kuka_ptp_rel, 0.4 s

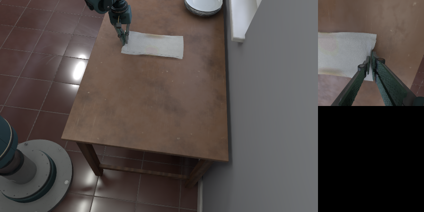R joints 40 47 144 -4 87 -44, 684 -573 784, 0 -8 -100, -8 99 -8, 6. Torso joints 176. Camera -346 -822 1801, 52 0 -86, 12 -99 7

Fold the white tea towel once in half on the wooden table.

PTP_REL {A1 0.00, A2 0.14, A3 0.09, A4 0.00, A5 0.01, A6 0.00}
GRIP(0.1)
